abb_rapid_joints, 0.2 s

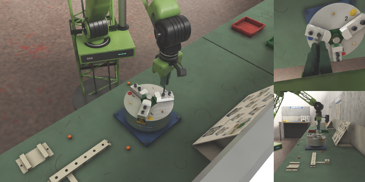R joints -14 25 99 0 56 -17, 781 181 187, 0 0 -100, 51 -86 0, 5. Torso joints 567. Base. Camera 1393 -103 838, -67 19 -72, 25 97 2
MoveAbsJ [-14.0,25.5,99.1,0.1,55.6,-16.6], vmax, fine, tool0;
g_MoveTo 5.4;
Set_torso [567.4];
Set_base [0.0,0.0,0.0];

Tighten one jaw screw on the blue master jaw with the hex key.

MoveAbsJ [-14.1,25.5,99.0,0.2,55.6,3.4], vmax, fine, tool0;
g_MoveTo 0.0;
Set_base [0.1,-0.1,0.0];
